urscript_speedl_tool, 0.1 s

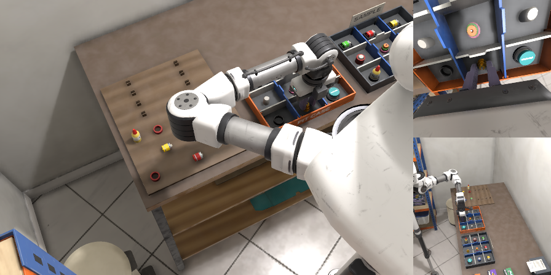R 231 1052 706, 0 100 0, 90 0 44, 21. Base. Camera 1085, -5 87 50, 100 5 0

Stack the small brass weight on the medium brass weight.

speedl(in_tool([-0.002, 0.001, -0.012, 0.00, 0.00, 0.00]), a=5)
rq_move(206)
set_base([0.000, 0.000, 0.00])
